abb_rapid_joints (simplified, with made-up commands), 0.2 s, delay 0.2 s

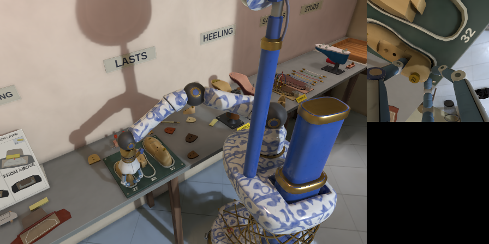R joints -63 69 43 63 -52 60 -88, 149 622 47, 8 10 -99, -95 -28 -11, 44, tips 0 -55 147, 15 9 146, -15 9 147. Torso joints 535. Base. Camera -648 568 922, 78 -20 -59, -29 -96 -5
MoveAbsJ [-63.0,68.6,43.2,62.5,-52.1,60.0,-88.0], v10, fine, tool0;
g_MoveTo 43.7;
Set_thumb [0.0,-54.8,146.5];
Set_index [15.3,8.5,146.4];
Set_middle [-15.0,8.6,146.8];
Set_torso [534.6];
Set_base [0.0,0.0,0.0];

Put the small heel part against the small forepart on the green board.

MoveAbsJ [-61.0,66.9,46.7,59.3,-47.4,65.9,-93.1], v150, fine, tool0;
g_MoveTo 56.1;
Set_thumb [0.0,-71.3,144.5];
Set_index [15.4,8.5,146.4];
Set_middle [-15.3,8.7,146.9];
Set_base [0.0,0.1,0.0];
